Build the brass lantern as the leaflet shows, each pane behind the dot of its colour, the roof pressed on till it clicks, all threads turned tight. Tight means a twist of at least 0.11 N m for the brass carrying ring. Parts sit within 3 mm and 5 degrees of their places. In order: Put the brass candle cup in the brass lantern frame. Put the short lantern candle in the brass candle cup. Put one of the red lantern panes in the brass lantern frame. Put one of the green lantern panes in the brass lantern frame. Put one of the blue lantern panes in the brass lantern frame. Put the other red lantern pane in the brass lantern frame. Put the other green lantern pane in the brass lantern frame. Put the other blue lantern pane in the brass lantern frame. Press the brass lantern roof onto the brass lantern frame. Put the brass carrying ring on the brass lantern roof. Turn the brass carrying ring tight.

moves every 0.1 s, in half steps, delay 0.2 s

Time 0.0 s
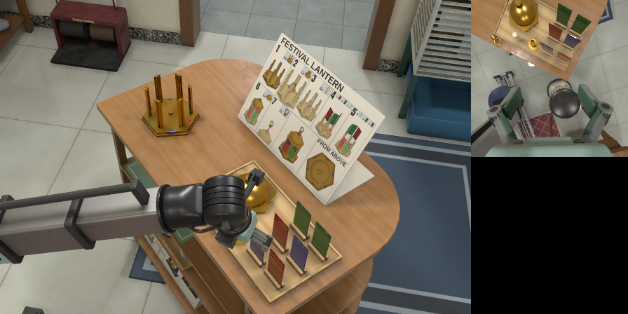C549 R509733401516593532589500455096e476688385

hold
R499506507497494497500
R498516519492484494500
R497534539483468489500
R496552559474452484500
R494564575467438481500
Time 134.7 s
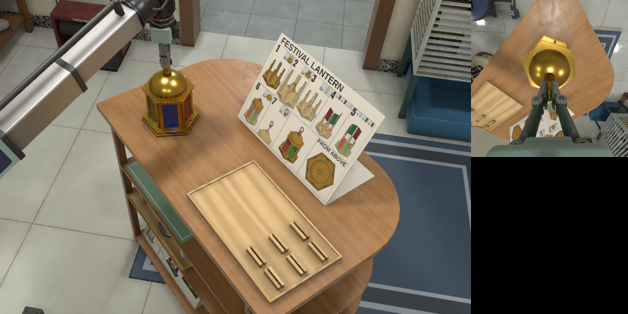C549 R457746556500600500519500598005e441695537

R500500500500650500500
R500500500500636500500
R500500500500618500500
R500500500500602500500
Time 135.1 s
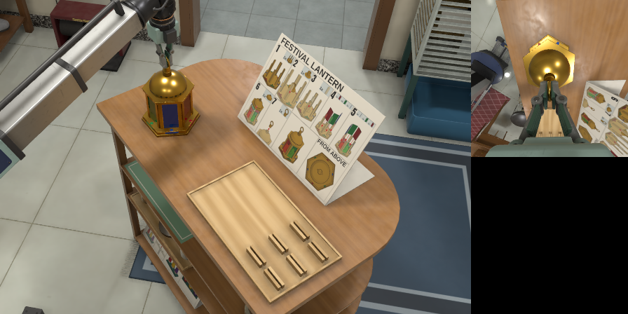C549 R457746556500600500587500549005e441695537

R500500500500586500500
R500500500500576500500
R500500500500564500500
R498500499500556500500
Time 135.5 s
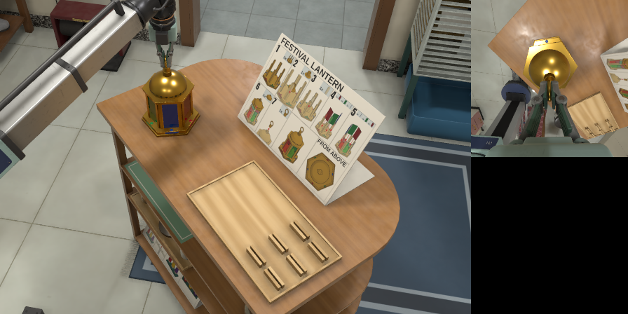C549 R457746556500600500600500495005e442695537

R498500499500546500500
R498500499500538500500
R498500499500526500500
R500500500500516500500
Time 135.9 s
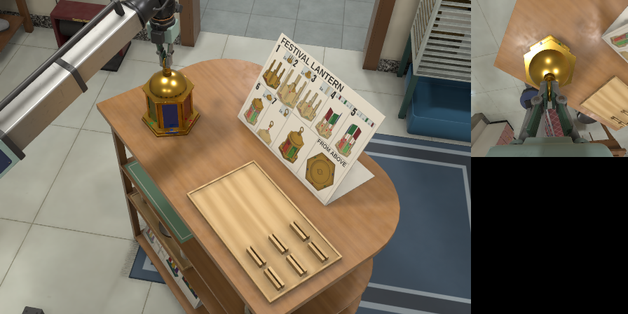C549 R457746556500600500594500465005e442695537

hold
hold
hold
hold
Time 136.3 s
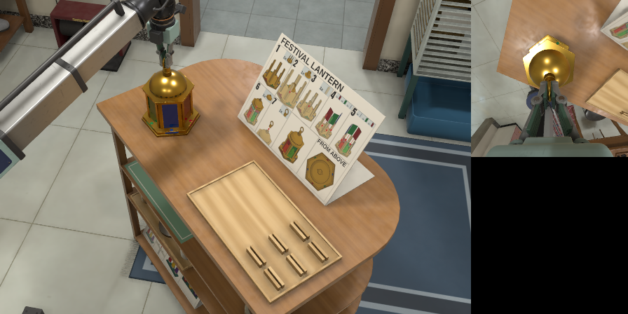C549 R457746556500600500590500457005e442695537

R498500499500502500534
hold
hold
R500500500
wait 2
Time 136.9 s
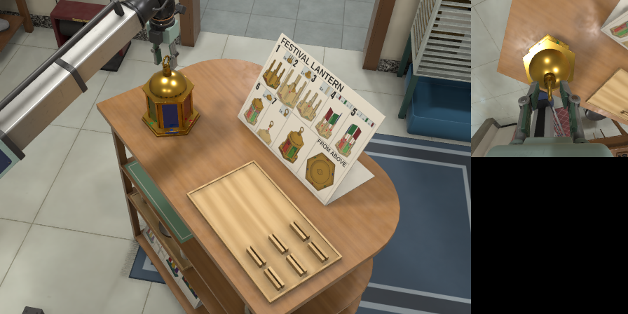C549 R457746556500600500590500457040e441695537

R500490500
R500472500
R498444496501496498500
R492414488504492495500
R474406469510478490500
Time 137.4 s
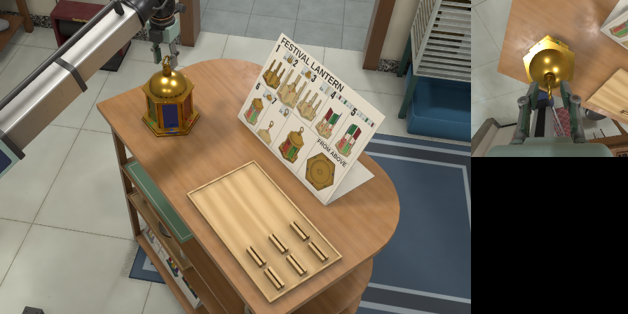C549 R457745556500600500590500456040e441694537

R450420442519462479500
R433442421525450472500
R425460409525444466500
R433472418522450466500
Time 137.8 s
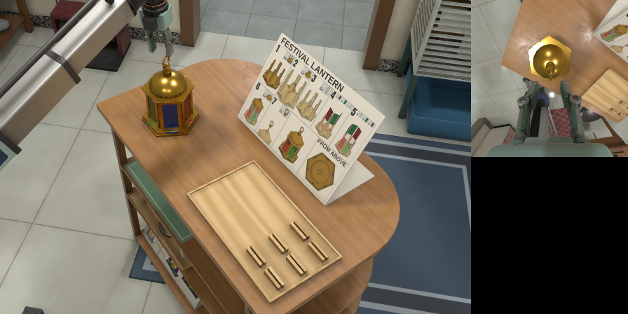C549 R454731552505600505594497466040e436682531

R447482435517460473500
R465488457511474480500
R482494478
hold
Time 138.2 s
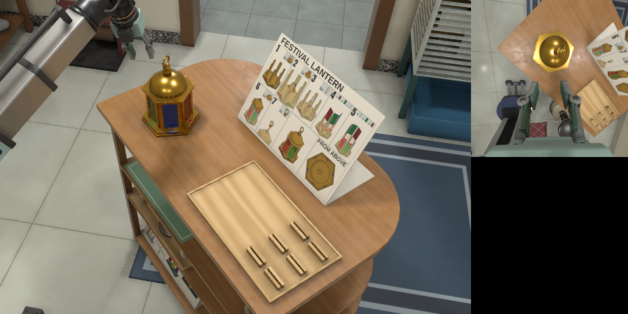C549 R442725538519596522598483492040e417681508

hold
R498500499500498500500
hold
hold
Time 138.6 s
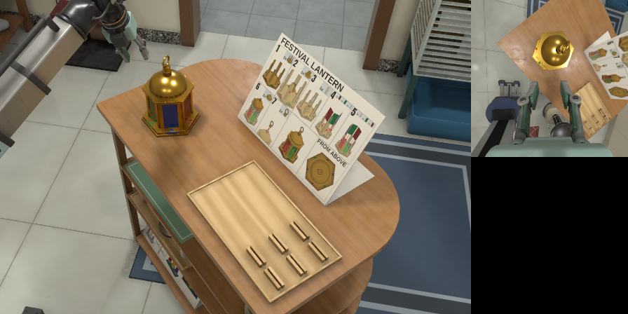C549 R440725536522594525598478498040e413681504

R500500500
hold
hold
hold
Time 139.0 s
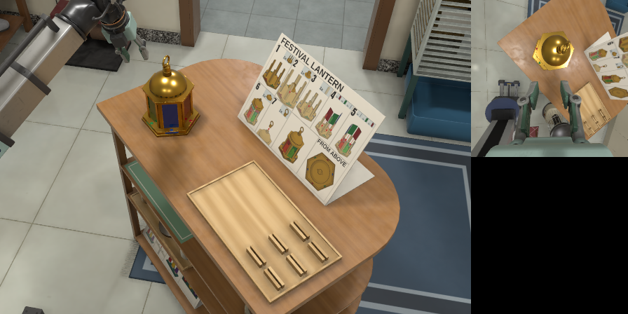C549 R440725535521594525598478498040e413681503

hold
hold
hold
hold
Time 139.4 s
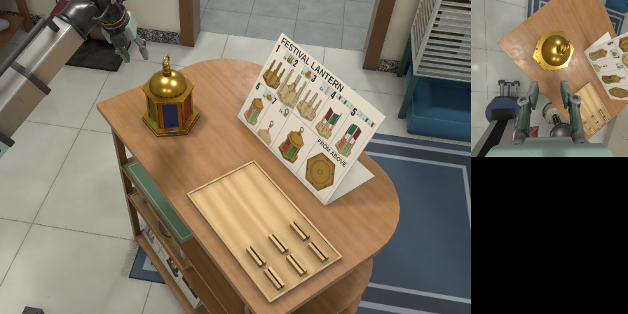C549 R440725535521594525598478498040e413681503

hold
hold
hold
hold
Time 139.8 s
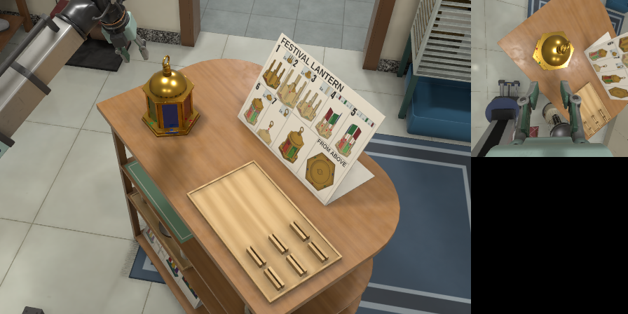C549 R440725535521594525598478498040e413681503

done
